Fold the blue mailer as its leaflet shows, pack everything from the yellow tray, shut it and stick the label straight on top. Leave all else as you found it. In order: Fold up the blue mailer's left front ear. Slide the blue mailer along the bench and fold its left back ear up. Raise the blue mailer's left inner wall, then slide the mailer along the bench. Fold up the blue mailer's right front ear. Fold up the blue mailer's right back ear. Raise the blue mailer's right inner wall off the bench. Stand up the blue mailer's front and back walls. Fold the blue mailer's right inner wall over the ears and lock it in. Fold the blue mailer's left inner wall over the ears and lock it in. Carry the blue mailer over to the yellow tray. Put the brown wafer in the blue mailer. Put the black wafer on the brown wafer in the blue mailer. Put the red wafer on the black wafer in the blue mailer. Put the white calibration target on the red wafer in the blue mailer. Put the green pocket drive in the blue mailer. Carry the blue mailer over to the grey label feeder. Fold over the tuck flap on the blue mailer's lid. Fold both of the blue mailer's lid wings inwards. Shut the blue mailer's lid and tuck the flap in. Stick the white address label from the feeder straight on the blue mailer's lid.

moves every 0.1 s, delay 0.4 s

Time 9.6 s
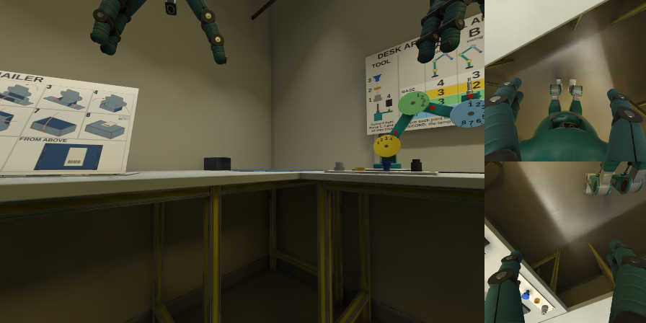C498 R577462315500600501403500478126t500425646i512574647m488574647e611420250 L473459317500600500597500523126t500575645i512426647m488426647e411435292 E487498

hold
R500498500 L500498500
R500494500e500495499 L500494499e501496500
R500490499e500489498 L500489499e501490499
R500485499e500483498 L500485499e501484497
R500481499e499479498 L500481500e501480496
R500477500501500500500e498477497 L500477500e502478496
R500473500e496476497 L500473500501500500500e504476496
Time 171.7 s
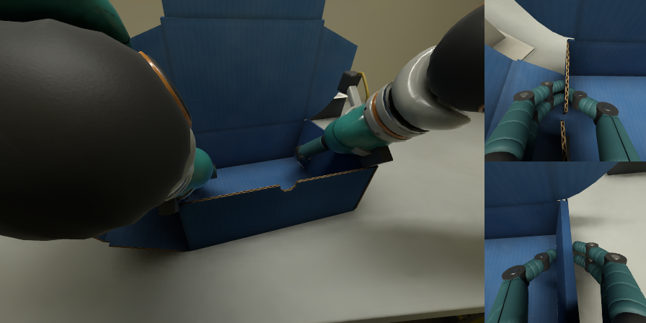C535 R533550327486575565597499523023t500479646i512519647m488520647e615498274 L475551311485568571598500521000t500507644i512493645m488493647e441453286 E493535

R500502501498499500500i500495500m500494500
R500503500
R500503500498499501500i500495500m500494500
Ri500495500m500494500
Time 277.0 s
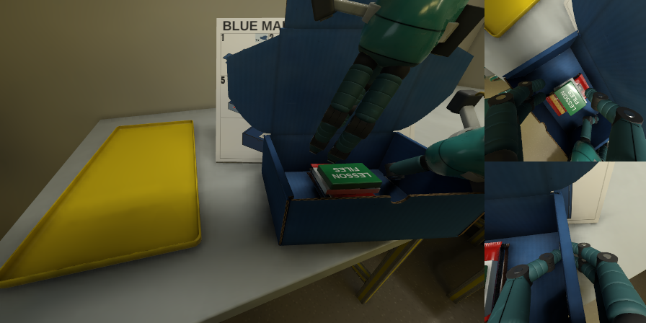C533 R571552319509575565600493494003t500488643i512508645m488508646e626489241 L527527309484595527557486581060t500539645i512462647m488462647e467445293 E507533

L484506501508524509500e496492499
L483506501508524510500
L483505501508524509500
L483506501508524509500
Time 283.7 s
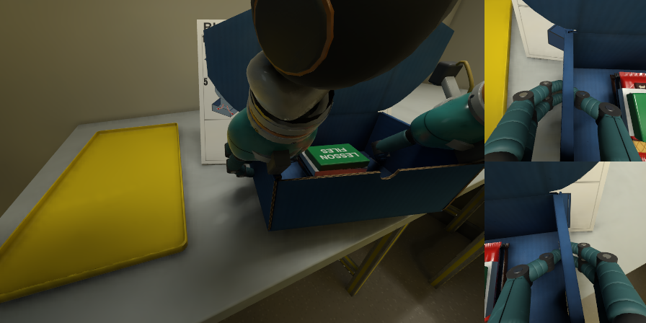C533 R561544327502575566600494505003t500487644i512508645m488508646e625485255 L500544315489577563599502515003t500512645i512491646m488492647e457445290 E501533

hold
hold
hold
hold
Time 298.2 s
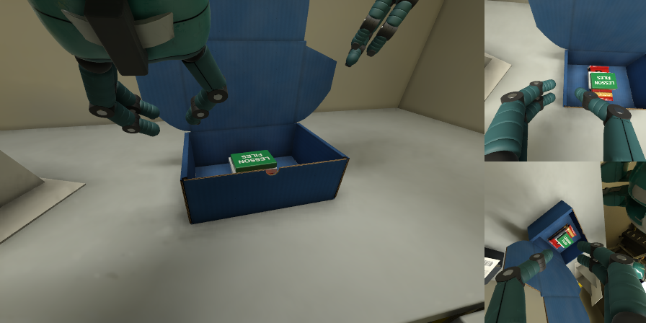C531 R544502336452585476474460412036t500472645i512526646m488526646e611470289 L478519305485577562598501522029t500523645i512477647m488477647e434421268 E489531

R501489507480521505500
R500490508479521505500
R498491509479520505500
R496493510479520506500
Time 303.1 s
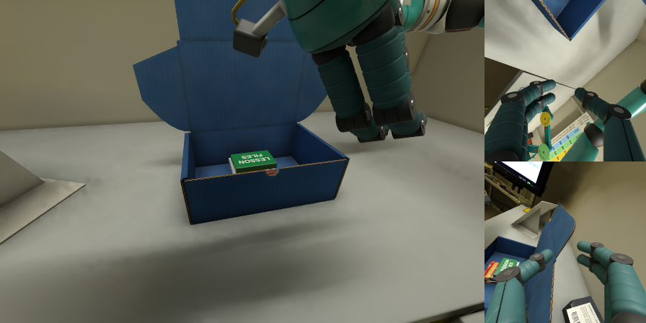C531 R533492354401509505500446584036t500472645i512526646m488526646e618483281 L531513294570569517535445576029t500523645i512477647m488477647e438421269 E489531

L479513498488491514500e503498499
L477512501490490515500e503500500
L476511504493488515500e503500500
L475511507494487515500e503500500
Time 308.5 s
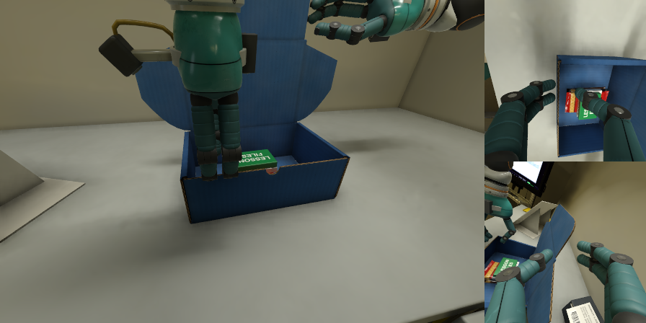C531 R533492354400508505500446584036t500472645i512526646m488526646e607449289 L490534305497599513480486597029t500523645i512477647m488477647e443426272 E489531

hold
hold
R485500496e501502500 Lt500496500i500505500m500505500
R471500493e499502501
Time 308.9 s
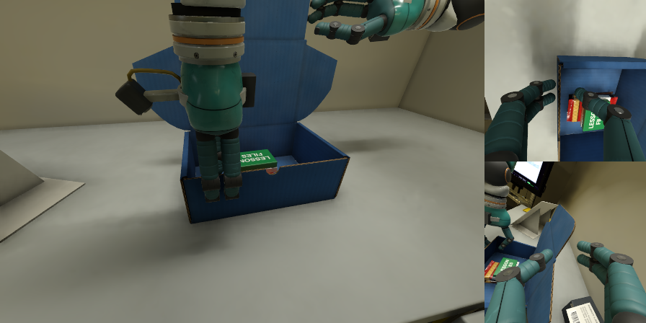C531 R533492354400508505500446584036t500472645i512526646m488526646e607449289 L491541305497599513480486597029t500523645i512477647m488477647e445430274 E489531

R469500493 Lt500496500i500505500m500505500
R475500494501500499500 Lt500496500i500505500m500505500
R486503497507499499500 Lt500496501i500501500m500505500
R496502500515499500500 Lt500496501m500500499
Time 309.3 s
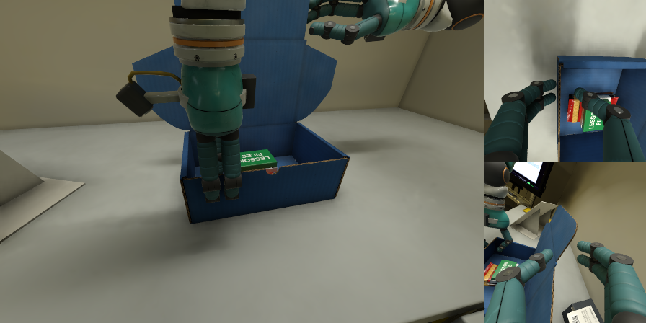C531 R529492353400508505500446584036t500472645i512526646m488526646e607449289 L491541305497599513480486597025t500521645i512480647m488479647e445430274 E489531

R501502501519499499500 Lt500495500m500499500
R502501501520498499500 Lt500494500
R502501500519498499500 Lt500494499
R501501498517498499500 Lt500494500
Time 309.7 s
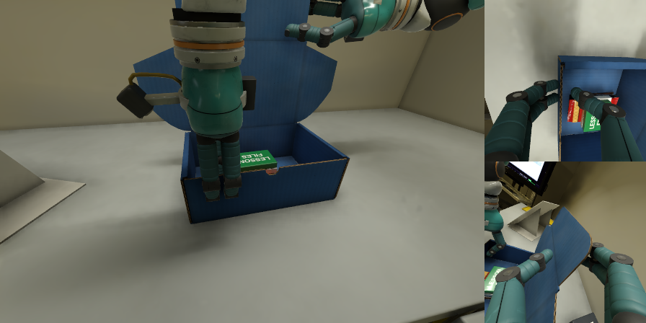C531 R520492351400509505499439580036t500472645i512526646m488526646e606450290 L491542305497599513480487597016t500517646i512483647m488484647e446430274 E489531

R502500497517499499500 Lt500495500
R502500497518499499500 Lt500499499i500503499m500503499
R503501495523498499500e505501497 Lt500496497i500507498m500506498
R503501493529497499500e506502496 Lt500491494i500511496m500510496
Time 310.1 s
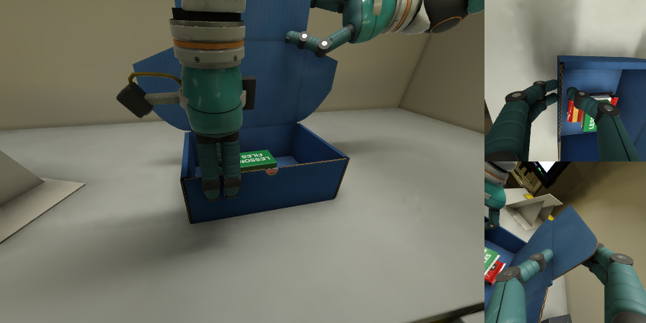C531 R521493351400509505496419559036t500472645i512526646m488526646e607452289 L491542305497599513480486597011t500510645i512482647m488482647e445430274 E489531

R504502492532497499500i500499500e508504494 Lt500489494i500511496m500511496
R504503493533498498500 Lm500508497
R503505494532498498500i500499500 Lt500491496i500508497m500508498
R504507494532497498500t500504499i500496499m500497499
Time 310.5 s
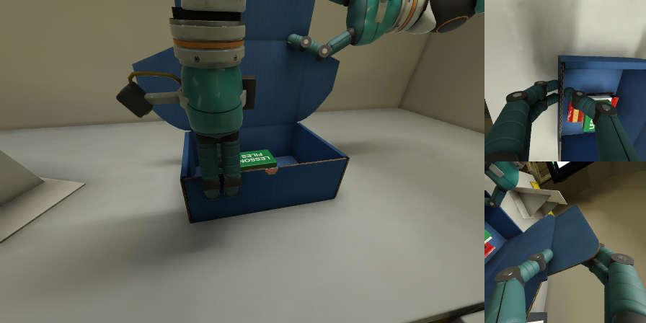C531 R522493349400509505493405530038t500472645i512528647m488526646e609453288 L491542305497599513480487597003t500505644i512485646m488485646e445430274 E489531

R504508495533497498500t500507499i500493499m500495499 Lt500490495
R505508496532498497500t500506499m500495499 Li500508497
R507509496526500489500m500498500 Lm500508497
R509510495518502482500t500501500m500498500
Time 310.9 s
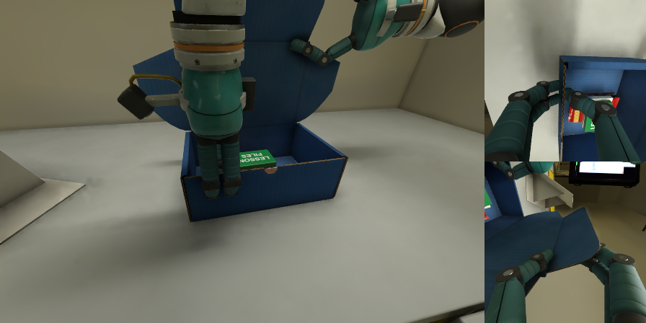C531 R523495346400508505491402483038t500473645i512530647m488526646e613455285 L491542305497599513480486597000t500504643i512488645m488488645e446430274 E489531

R508509496507503481500t500498501i500492499m500500501
R506510497498505483500t500497501
R505510498494505484500t500497501i500493499m500501501e498479495
R505510498493505484500t500497500m500501500e494475497
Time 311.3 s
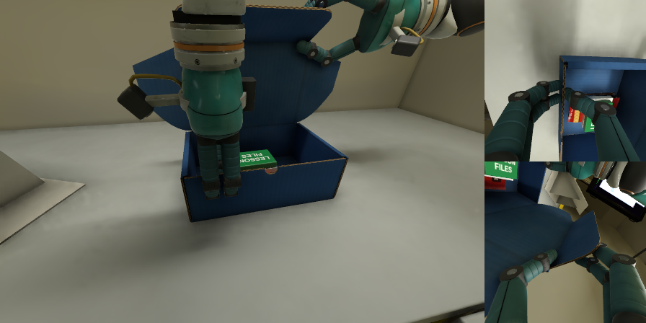C531 R525498344402517507482418445030t500479644i512531647m488522646e616457282 L491542305498599513480486597000t500504643i512488645m488488646e446430274 E489531

R505513495489508480500t500496500i500492498m500505500e491471497
R505518490486511476500i500490498e486466498
R505518488487510476500i500488498e482468501
R504521488488508479500i500489498e482476504
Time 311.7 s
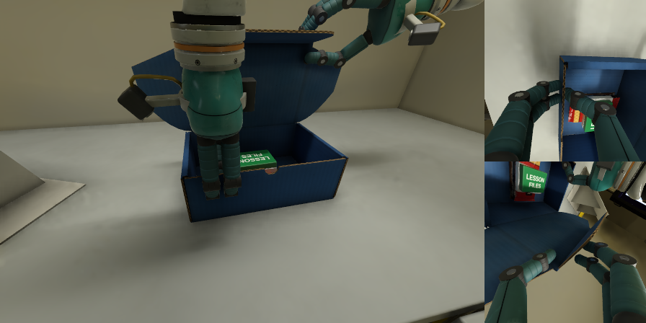C531 R528501342409540512459425448034t500477645i512534648m488522647e618448278 L491542305497599513480486597000t500504643i512488645m488488646e446431274 E489531

R502518493491506485500i500492498m500493499e485486506
R500512500494504491500i500497499m500491499e488493507
R500507502497503495500i500503501m500490499
R501503501m500490499
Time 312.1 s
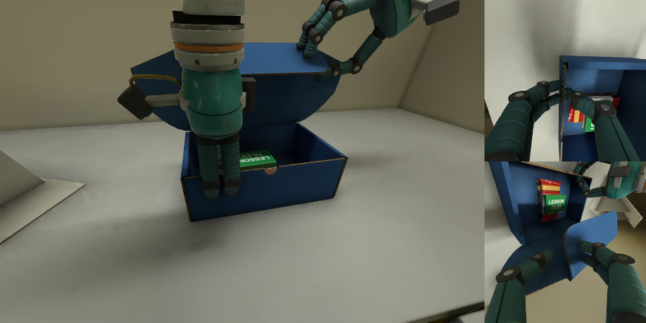C531 R530508338428568514432434468040t500473645i512527647m488534647e613435277 L491542305497599513480486597000t500504643i512488645m488488646e445431275 E489531

R501501500499501499500i500504501m500490499
hold
R500499501i500500501m500496499 Lt500492496i500506498m500506498
R502490501m500496499 Lt500497499i500502500m500502500
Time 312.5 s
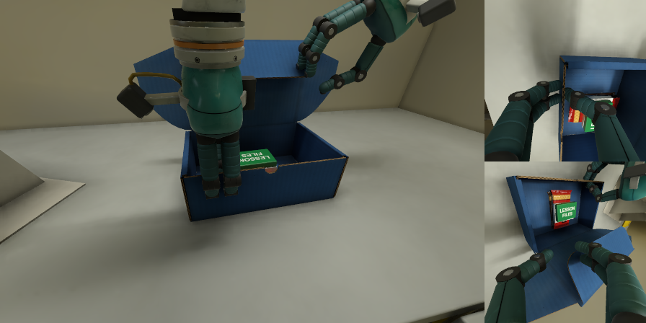C531 R530512337436576513424440476037t500473645i512524646m488530647e609431279 L491542305497599513480487597000t500504643i512488645m488488646e445430274 E489531

R505479502e507497492 L500499501t500501500i500499500m500499500
R509472510e510502493 Lt500502500i500498500m500498500
R511471517500498500500e508507499 L501498501t500503500i500497500m500497500
R513482514504489498500i500500499m500498500e504511503 L501492501t500504500i500496500m500496500e500499499
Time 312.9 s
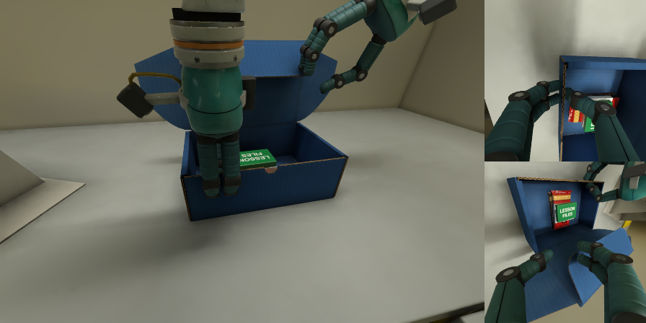C531 R530511337437576512423440476036t500473645i512526647m488526647e609431279 L491542305497599513480486597000t500504643i512487646m488488646e445430274 E489531

R514497507509479495500m500499500 L500487500t500517501i500488500m500488500e498491495
R514502503512474494500 L499475500t500518501
R513504502512473494500m500501500 L496465500500500499500t500514501i500494500m500493500
R512500506512473495500 L482460505499500496500t500507501
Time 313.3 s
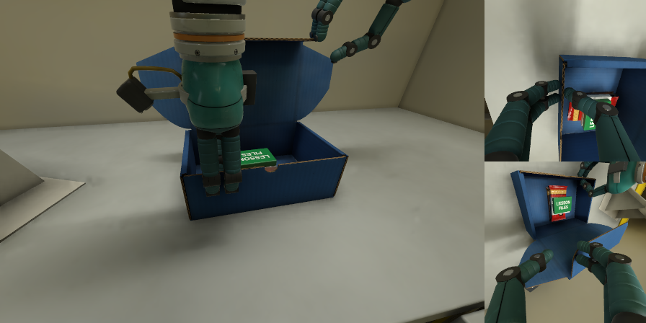C531 R534499342437576511424441473035t500473645i512526647m488524646e612431276 L491540306497599513480486597005t500507644i512484646m488485646e445429275 E489531

R511499509511473494500m500502500 L465461511498500492500
R508497512512473494500 L456462513498501490500i500500501
R504496514512474494500 L455463514498501490500t500501500
R503498514512474494500 L459464519498501491500
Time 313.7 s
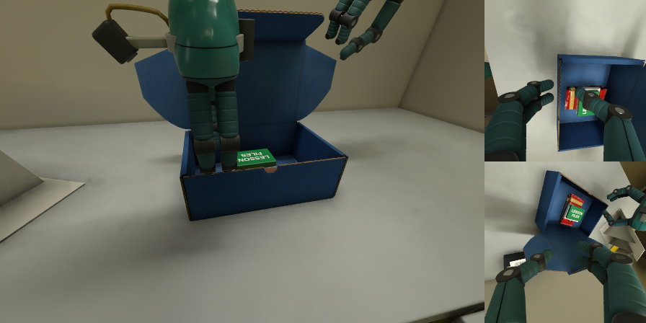C531 R541500343441581501437455437034t500473645i512525646m488524646e611435279 L489528306499599514480486597032t500524645i512475646m488475646e441423271 E489531

R503500515512473494500 L463465527498501491500
R502504515512473494500e480501514 L469470538498500491500
R500507514512474494500 L474478546498500490500
R499508513512474494500 L479494550498501490500
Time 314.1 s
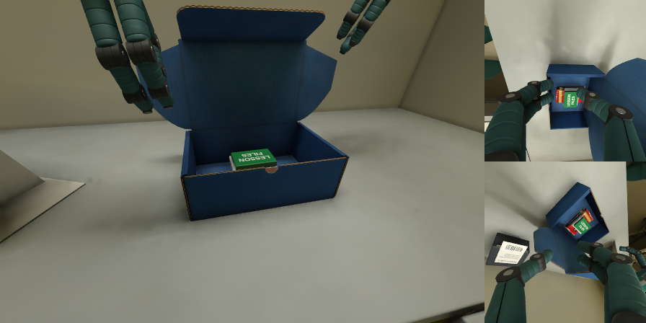C531 R545499348450586494465473410035t500473645i512525646m488525646e607437284 L471511312513599511479492597034t500526645i512474647m488474646e416421262 E489531

R499508512511476495500 L483508548499501491500
R500505507507485497500 L491510530
R500501502502495499500 L498503510500500499500
hold
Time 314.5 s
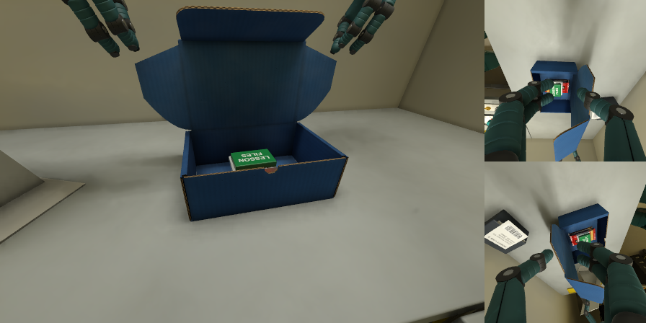C531 R545501354461592492502492400035t500473645i512525646m488526646e598438290 L459500329528596508479498598035t500527645i512475647m488474646e404428261 E489531

R500500499500500500500
hold
hold
R499501501
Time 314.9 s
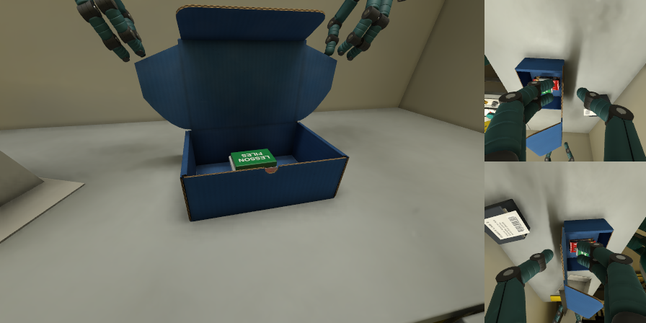C531 R545502357466594493521500402035t500473645i512525646m488526646e595440293 L456502339534594506480501598035t500527645i512475647m488474646e407438267 E489531

L500500501
hold
hold
hold
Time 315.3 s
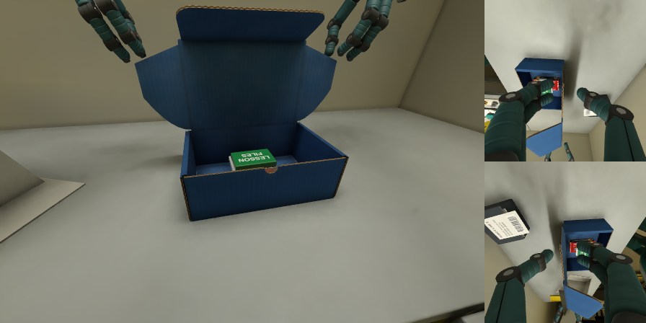C531 R545502357466594492521500402035t500473645i512525646m488526646e595440293 L456502339534594507480500598035t500527645i512475647m488474646e407437267 E489531

R499507503499500500500t500504500i500496500m500496500 L502507501499500499500t500495500i500506499m500504500
R497514505497501499500 L505514502498500499500
R494520503t500504500i500496500m500496500 L507520502t500495500i500506499m500504500
R493521500t500504500i500496500m500496500 L508521502499501500500t500495500i500505500m500504500
R494519498t500504500i500496500m500496500 L507519500t500495500i500504500m500504500
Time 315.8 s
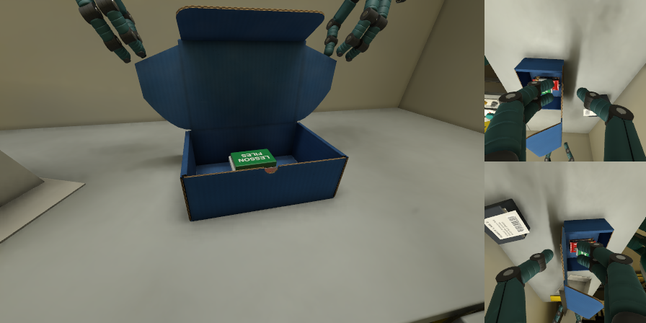C531 R545503357466594493521500402035t500473645i512525646m488526646e594440293 L456502340533594507480500598035t500527645i512475647m488474646e407438268 E489531

R495516498t500504500i500496500m500496500 L506516500t500495500i500504500m500504500
R495511499t500504500i500496500m500496500 L504511500t500495500i500504500m500504500
R497508499t500504500i500496500m500496500 L502508500t500495500i500504500m500504500
Rt500504500i500496500m500496500 L501504500t500495500i500504500m500504500
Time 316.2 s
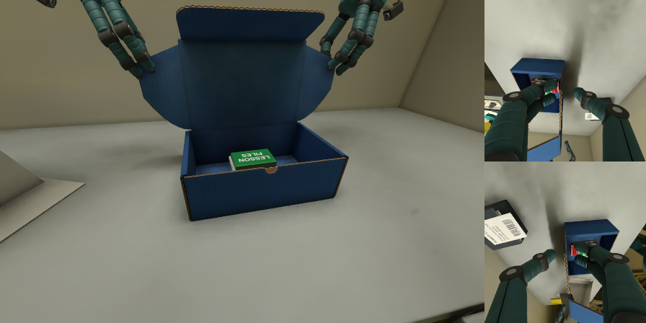C531 R543510358467594490520497402026t500478645i512521646m488521646e592444296 L458510340534594504480503598023t500520645i512481646m488479646e409442270 E489531

R500501500t500504500i500496500m500496500 Lt500495500i500504500m500504500
Rt500504500i500496500m500496500 Lt500495500i500505500m500504500
R500500499500502500500t500504500i500496500m500496500 L501500500500497500500t500495500i500505500m500504500e502495499
R500500496498513498500t500504500i500496500m500496500 L502500497497487502500t500495500i500499500m500504500
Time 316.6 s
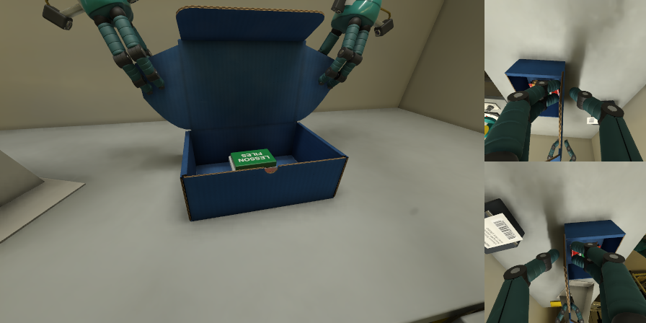C531 R541515358467594490520497402016t500483645i512516646m488516646e591446297 L460515341534594504480503598012t500514645i512486646m488484646e410444272 E489531

R500499493496523495500t500504500i500495500m500496500 L503499494495477503500t500497500m500504500
R500499491495523495500t500504500i500495500m500496500 L504499493494477502500t500498499i500503499m500501499
R500499492494518496500t500499500i500495500m500501500 L504499493493482501500t500493497i500507498m500506498
R499500493493515496500t500503499i500499499m500498499 L504499494492485501500t500488494i500511497m500509496
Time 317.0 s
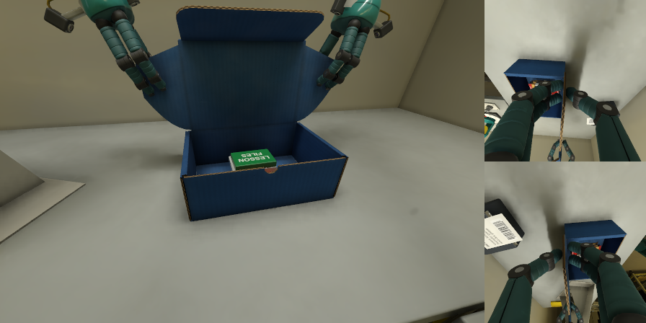C531 R541516357467594491519497402007t500488645i512512646m488512646e591446297 L460516341534594505479503598002t500508645i512490647m488488646e410444272 E489531

R498499494493514497500t500508496i500497497m500494497e494492500 L504498494492486501500t500487493i500509496m500511495
R498499493492515498500t500513494i500494496m500490496 L505498494492485499500t500487493i500508497m500512495
R497499492491516498500t500513494i500494497m500489496 L506498494491484498500i500507497
R497499492490516499500 L507498494491483497500
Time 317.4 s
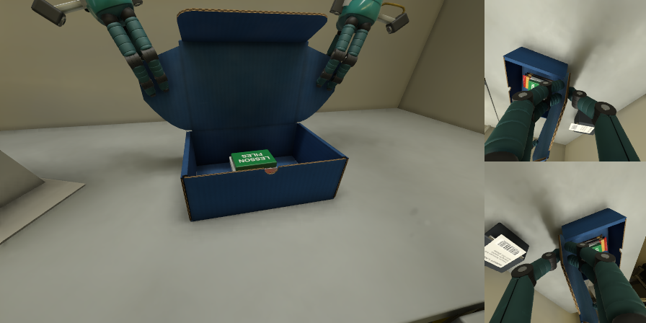C531 R541516354471595494487490401002t500489646i512506647m488510647e593442295 L461516338529595506450510586001t500508646i512492646m488488647e412439270 E489531

R496498492490517499500 L507498495491483496500
R495498492490517500500m500491496 L507498495491483495500
R494498493490517502500 L507498496491483494500
R494499493490517503500 L508498496492482494500
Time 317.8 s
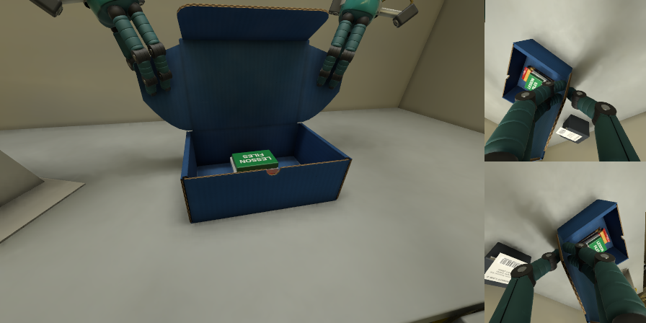C531 R541515351473596489465479409000t500490645i512503644m488509646e591439295 L463515335529596500432521570000t500507645i512494646m488488646e414437271 E489531

R494499494490518503500 L508498496492482493500
R494499494490518504500 L508498496492483492500
R494499494491518506500 L508499497493482491500
R494499494491518506500 L507499498494482491500e491499495
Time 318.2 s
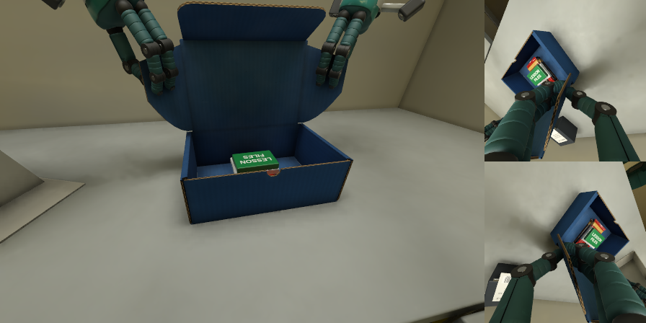C531 R539515348469593482443467425000t500490645i512504645m488508646e590439295 L465515332536593496418533547000t500507645i512494646m488489646e413438271 E489531

R494499495491518506500i500492496 L507499498494482491500i500510495m500510496
R494499495491515507500 L507498498495485490500
R493499496492513509500 L507499499496487489500
R493499497493512509500 L508499499497488489500
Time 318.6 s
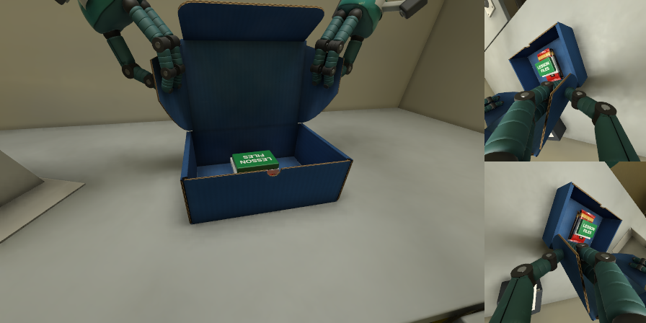C531 R537514345458588479428454448000t500491645i512506645m488508646e593440294 L469514331547588497414547519000t500507645i512492647m488489646e410438269 E489531

R494500496494512509500i500489495m500492497 L508498499498488489500
R493498496496514510500 L508498499500486488500
R492498496497515512500 L508498500502485488500
R492498496498516513500i500491496e520504487 L508498500504483487500
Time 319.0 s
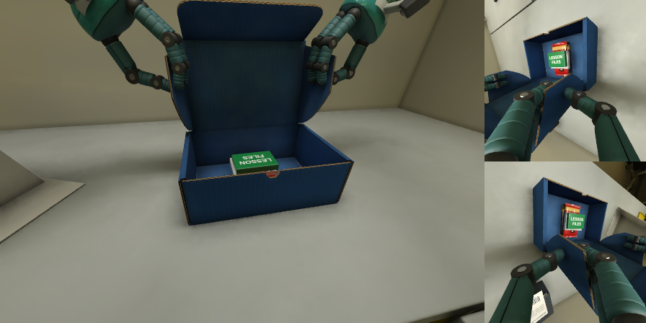C531 R534514343444580480424441473000t500491644i512507646m488508646e598442292 L472514330559581503420559495000t500507645i512491647m488489647e406439267 E489531

R493499497498516514500e520505487 L508498500504484487500
R495500498498511511500 L505499500502490489500
L503501501501496492500t500479492i500511496m500513496
Ri500487495m500484494
